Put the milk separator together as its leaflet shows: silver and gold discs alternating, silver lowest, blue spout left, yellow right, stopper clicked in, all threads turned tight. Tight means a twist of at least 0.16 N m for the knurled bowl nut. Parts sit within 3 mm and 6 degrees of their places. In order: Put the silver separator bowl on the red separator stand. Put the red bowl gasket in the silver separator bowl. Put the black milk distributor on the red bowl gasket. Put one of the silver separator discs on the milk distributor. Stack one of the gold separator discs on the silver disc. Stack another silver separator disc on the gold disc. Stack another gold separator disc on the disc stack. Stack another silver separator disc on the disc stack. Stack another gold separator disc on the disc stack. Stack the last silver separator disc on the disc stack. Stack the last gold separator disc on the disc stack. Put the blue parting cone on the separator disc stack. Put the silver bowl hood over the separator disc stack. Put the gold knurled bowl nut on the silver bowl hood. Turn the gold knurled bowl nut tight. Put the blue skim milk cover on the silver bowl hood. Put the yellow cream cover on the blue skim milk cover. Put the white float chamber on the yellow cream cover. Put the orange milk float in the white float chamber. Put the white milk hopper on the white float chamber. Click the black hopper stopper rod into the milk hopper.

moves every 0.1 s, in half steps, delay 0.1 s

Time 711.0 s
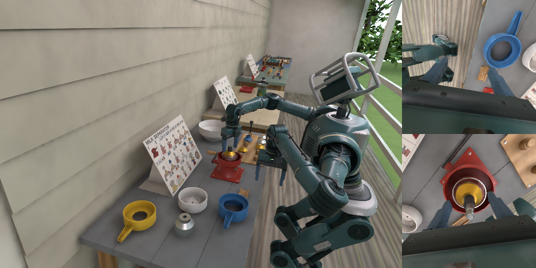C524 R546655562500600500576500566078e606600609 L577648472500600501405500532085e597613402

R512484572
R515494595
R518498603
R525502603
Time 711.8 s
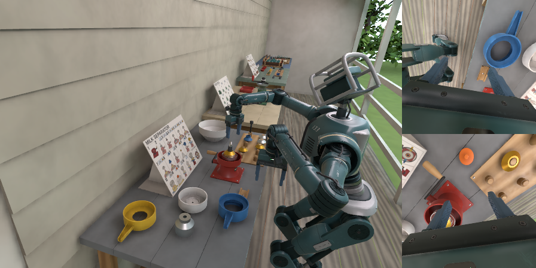C524 R556654600499600500576500566078e626601636 L577648472500600501405500532085e597613402

R562528581500500497500e571510552
R567530575
R571530571
R573534569
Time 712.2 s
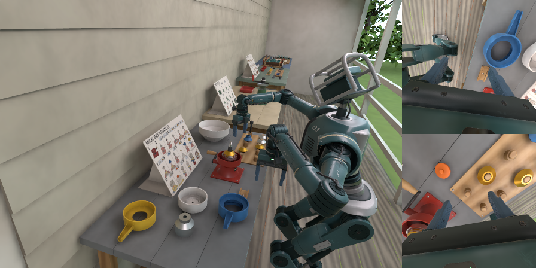C524 R570660618500600500576500566078e643605647 L577648472500600501405500532085e597613402

R573534569
R574532568
R574532568
R573534569
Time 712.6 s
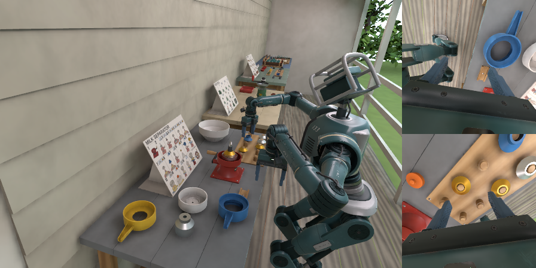C524 R589668635500600500576500566078e662610654 L577648472500600501405500532085e597613402

R573534569
R574532568
R573532569
R569532565
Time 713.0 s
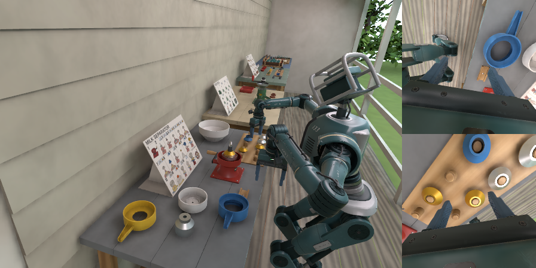C524 R605675651500600500576500566078e680614655 L577648472500600501405500532085e597613402

R564530559
R546520545
R521508521
R504502505
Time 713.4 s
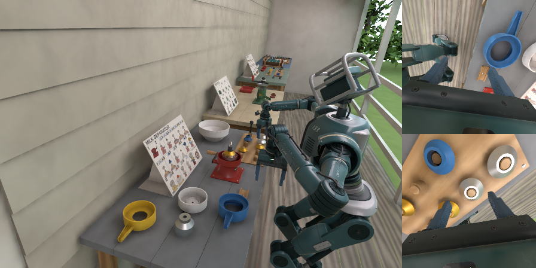C524 R614680660500600500576499565078e689616654 L577648472500600501405500532085e597613402

hold
hold
R496526501
R493550504
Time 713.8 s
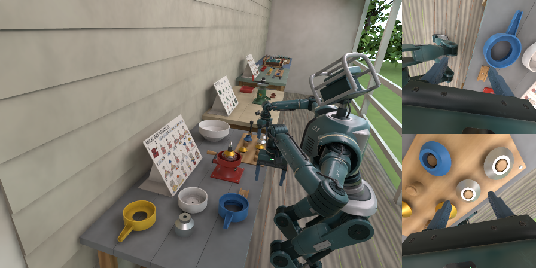C524 R614684660501600501576499565078e688616654 L577648472500600501405500532085e597613402

R495550504
R500536503
R500518500
R500506500
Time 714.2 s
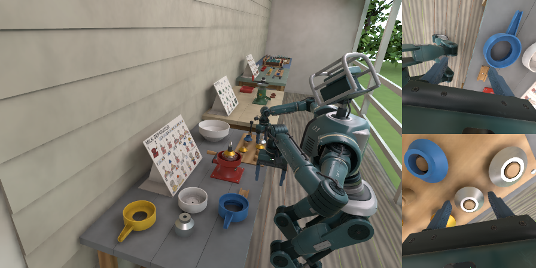C524 R613690661501600500576499565078e686617654 L577648472500600501405500532085e597613402

hold
R500500500500500500477
hold
hold
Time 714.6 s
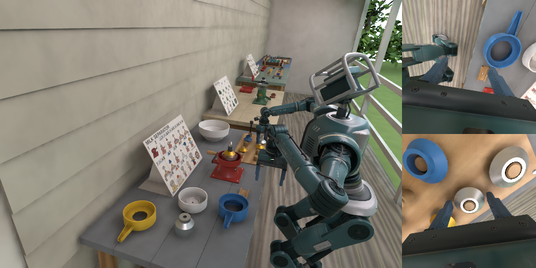C524 R613690661501600501576499565061e686617654 L577648472500600501405500532085e597613402

hold
hold
hold
R500468500500500500493
R499436498500500500504
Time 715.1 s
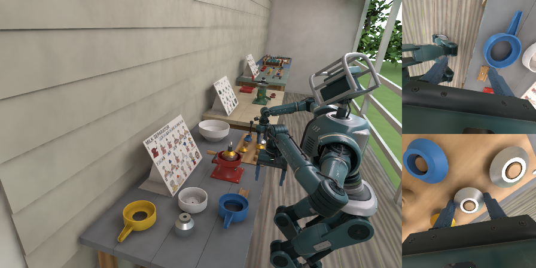C524 R613688661501600501576499565061e687617654 L577648472500600501405500532085e597613402

R491416487
R481412472e490480501 Le501500502
R466422451
R454438434
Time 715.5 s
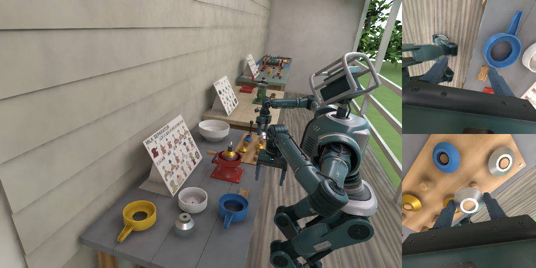C524 R609669655500600501576499565061e685613654 L577648472500600501405500532085e597613402

R450448427
R449448425
R449448425
R449448425e434466493
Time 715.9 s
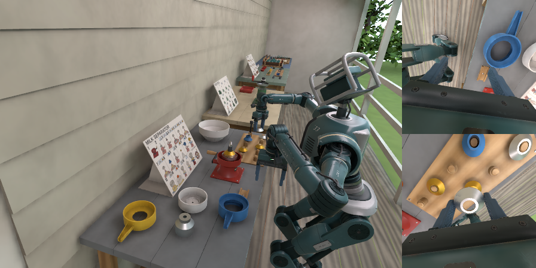C524 R598658638501600501576499565061e671609655 L577648472500600501405500532085e597613402

R449450425
R447450426
R446454422
R445458421
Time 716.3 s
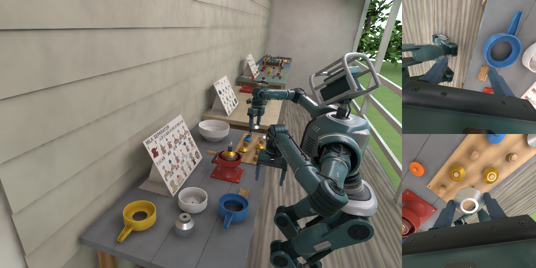C524 R587647621501600501576499565061e655601651 L577648472500600501405500532085e597613402

R445464421
R444470419
R443478415
R441486416e425476449
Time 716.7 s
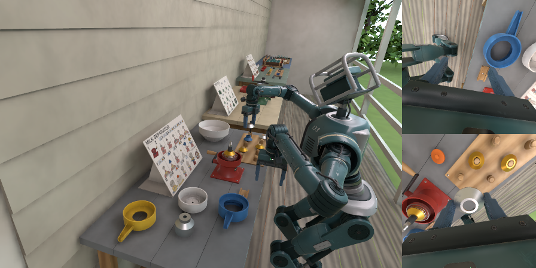C524 R575640603501600500576499565061e637596643 L577648472500600500405500532085e597613402

R441494416e428478443
R441498413
R441502413
R440506415
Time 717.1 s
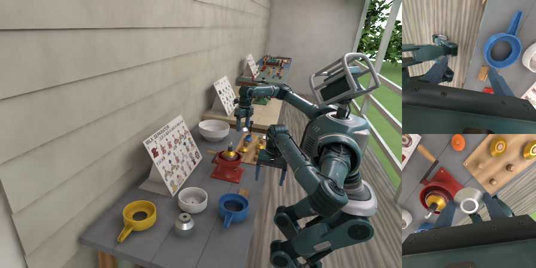C524 R562640584501600500576499565061e621592629 L577648472500600500405500532085e597613403

R441508416
R444510416
R449512425
R457514437
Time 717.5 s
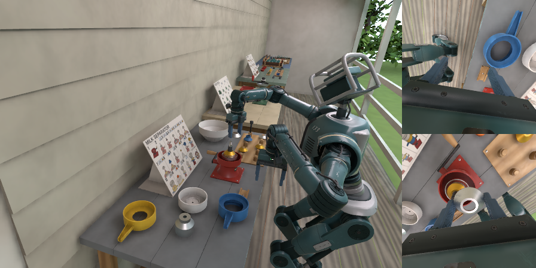C524 R550642566501600500576499565061e609593612 L577648472500600501405500532085e597613403

R474508464
hold
R500500503
hold
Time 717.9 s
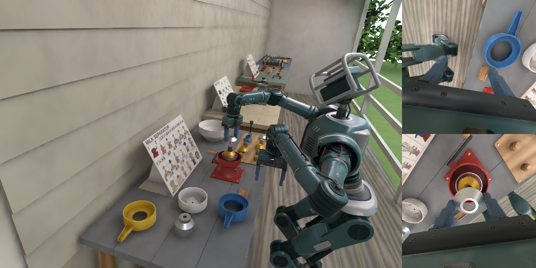C524 R547643561501600500576499565061e606594607 L577648472500600501405500532085e597613402

R500504500
R500518500
R498534501
R498548501
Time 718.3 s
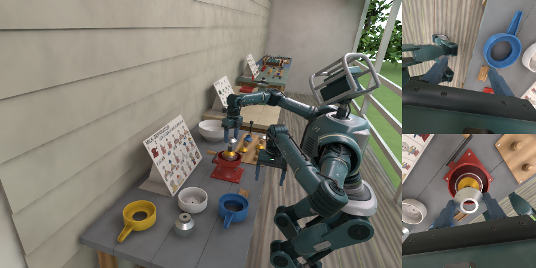C524 R546648561501600500576499565061e606596607 L577648472500600501405500532085e597613402

R500556500
R500558500
R500552500
R500540500
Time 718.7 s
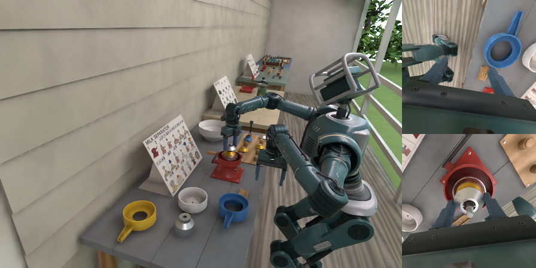C524 R546659561501600500576499565061e605602608 L577648472500600501405500532085e597613402

R500526500
R500512500
hold
hold
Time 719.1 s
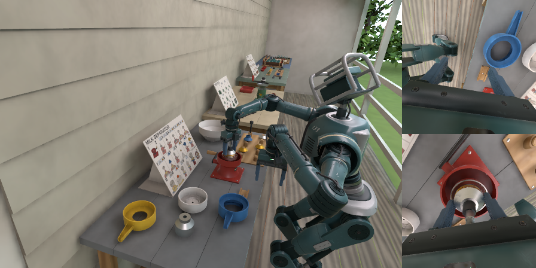C524 R546662561501600500576499565061e605604609 L577648472500600501405500532085e597613402

R500500500500500500512
hold
hold
hold
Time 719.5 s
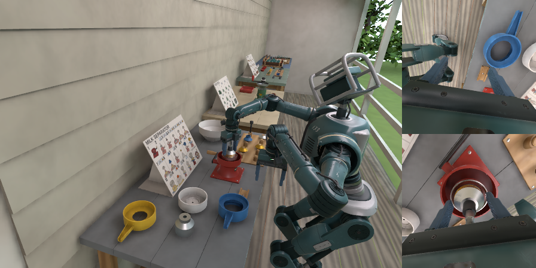C524 R546662561501600500576499565073e605604609 L577648472500600501405500532085e597613402

R500486500
R498462501
R500450513501500502504
R503458534
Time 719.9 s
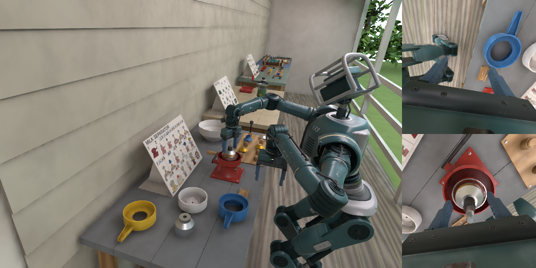C524 R546656562500600500576500566074e605600609 L577648472500600501405500532085e597613402

R505470561
R508476586
R512486597
R522500600
